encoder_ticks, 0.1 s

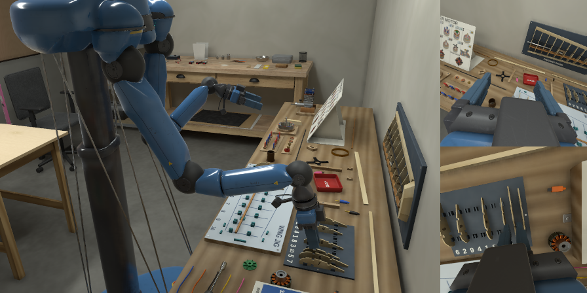R joints 9 21 83 -2 -89 6, 611 -304 74, 25 -7 -97, -26 -97 0, 14. L joints 33 -15 144 34 -66 -28, 467 330 310, 94 0 -34, 0 -100 0, 94. Torso joints 732. Base. Camera 403 -1171 752, -7 92 -40, 100 6 -2
2149,2285,2992,2031,1038,2116,14,2422,1875,3687,2435,1294,1734,94,732,0,0,2048

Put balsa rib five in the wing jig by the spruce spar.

2149,2290,2947,2031,1076,2116,14,2421,1875,3686,2434,1294,1735,94,732,0,0,2048
